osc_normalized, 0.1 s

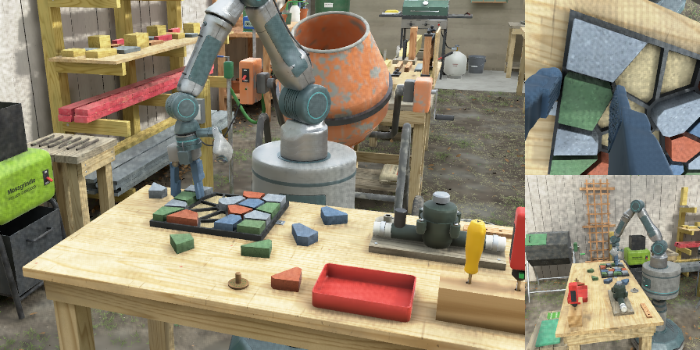R 329 -288 37, 3 14 -99, 23 96 14, 58. Base. Camera 1851 46 625, -94 -9 -33, -10 100 -1

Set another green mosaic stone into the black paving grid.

[-0.003, -0.003, 0.055, 0.000, 0.000, 0.000, -0.30, 0.000, 0.000, 0.000]
